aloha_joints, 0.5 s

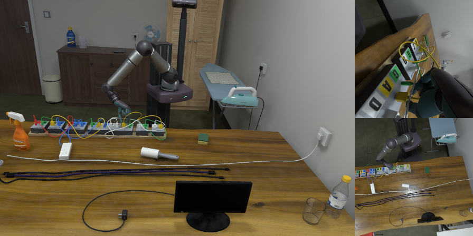R joints 68 50 -26 96 61 81 159, 223 -410 851, 48 -24 -84, 43 90 -1, 5, tips 15 32 124, 16 62 125, 7 43 75, -10 40 67, -21 39 59. Torso joints 660. Base. Camera 1715 -931 1647, -77 47 -43, 49 87 7
[1.180, 0.878, -0.458, 1.673, 1.063, 1.420, 2.780, 0.05, 0.015, 0.032, 0.124, 0.016, 0.062, 0.125, 0.007, 0.043, 0.075, -0.010, 0.040, 0.067, -0.021, 0.039, 0.059, 0.660, 0.000, 0.000, 0.000]

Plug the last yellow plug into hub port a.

[1.180, 0.878, -0.459, 1.673, 1.063, 1.420, 2.780, 0.00, 0.015, 0.041, 0.124, 0.017, 0.054, 0.125, 0.007, 0.043, 0.075, -0.010, 0.040, 0.066, -0.021, 0.039, 0.060, 0.660, 0.000, 0.000, 0.000]
